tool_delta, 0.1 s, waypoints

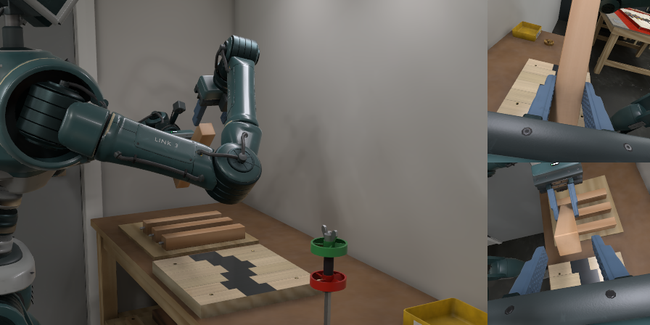R -73 194 1475, -32 71 62, 89 0 45, 58. L -131 304 1580, 45 25 -86, -89 -1 -47, 34. Base. Camera 549, 0 20 98, 100 0 0

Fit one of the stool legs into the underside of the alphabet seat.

R496499546500500500500 L501500499500500499467 B500500500
